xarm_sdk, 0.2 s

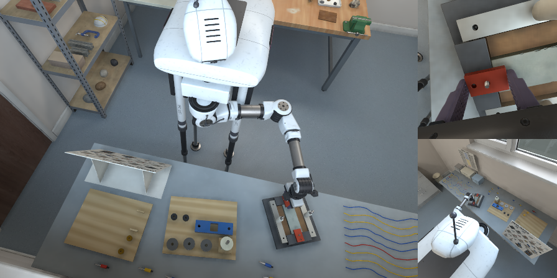R 465 481 57, 1 1 -100, 92 39 1, 55. Base. Camera 888 141 1284, -48 -8 -87, -22 98 3
arm.set_servo_cartesian([464.8, 481.0, 57.2, 179.4, -0.6, 113.2])
arm.set_gripper_position(428)
base.move(0.0, 0.0, 0.0)

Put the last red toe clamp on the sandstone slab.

arm.set_servo_cartesian([464.0, 480.6, 57.2, 179.4, -0.6, 113.2])
arm.set_gripper_position(528)
base.move(0.0, -0.1, 0.0)
